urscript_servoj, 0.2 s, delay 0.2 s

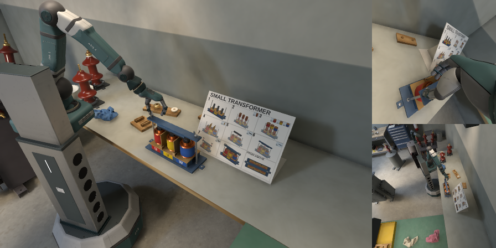R joints 77 9 132 2 0, 175 -441 189, 0 0 -100, 22 -97 0, 45, tips 15 16 125, 21 76 125, 4 75 125. Torso joints 598. Base. Camera -732 -926 814, 77 28 -57, 32 -95 -4
servoj([1.3483, 0.1601, 2.3059, 0.0296, -0.0021])
rq_move(136)
set_thumb([0.015, 0.016, 0.125])
set_index([0.021, 0.076, 0.125])
set_middle([0.004, 0.075, 0.125])
set_torso([0.598])
set_base([0.000, 0.000, 0.0000])

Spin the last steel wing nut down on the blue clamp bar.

servoj([1.3840, 0.2103, 2.2342, 0.0541, 0.0016])
rq_move(147)
set_thumb([0.015, 0.020, 0.124])
set_middle([0.004, 0.076, 0.125])
set_base([0.000, 0.000, 0.0009])
